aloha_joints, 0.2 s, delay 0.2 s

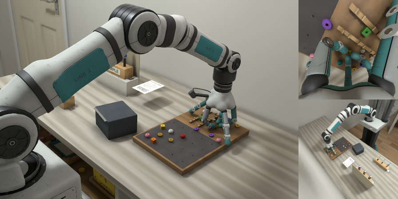R joints 5 59 59 0 62 15, 756 -62 23, 0 0 -100, 94 -34 0, 13, tips 0 -15 132, 112 -36 130, 9 12 132, -8 11 132, -112 -36 130. Torso joints 615. Base. Camera -111 -565 622, 64 62 -46, 71 -70 3
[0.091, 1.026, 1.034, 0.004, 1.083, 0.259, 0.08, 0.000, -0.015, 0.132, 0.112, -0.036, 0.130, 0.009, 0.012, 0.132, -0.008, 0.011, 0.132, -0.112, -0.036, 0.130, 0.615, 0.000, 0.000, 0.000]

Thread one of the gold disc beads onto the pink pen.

[0.081, 0.970, 1.067, 0.004, 1.101, 0.264, 0.00, 0.000, -0.010, 0.129, 0.102, -0.033, 0.138, 0.006, 0.008, 0.129, -0.006, 0.008, 0.130, -0.103, -0.033, 0.137, 0.615, 0.000, 0.000, 0.000]
